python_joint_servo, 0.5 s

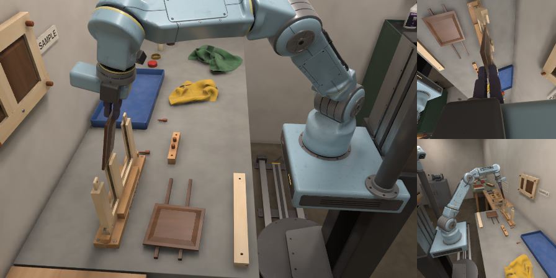R joints -46 41 -31 52 -19 95 -94, 622 313 370, 25 -8 -97, 97 -1 25, 4. Torso joints 582. Base. Camera 408 843 745, 3 -77 -63, -100 -6 2
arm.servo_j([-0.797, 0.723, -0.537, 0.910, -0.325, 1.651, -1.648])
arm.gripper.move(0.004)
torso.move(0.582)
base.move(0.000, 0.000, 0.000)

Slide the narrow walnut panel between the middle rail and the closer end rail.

arm.servo_j([-0.703, 0.851, -0.522, 0.645, -0.387, 1.884, -1.770])
arm.gripper.move(0.000)
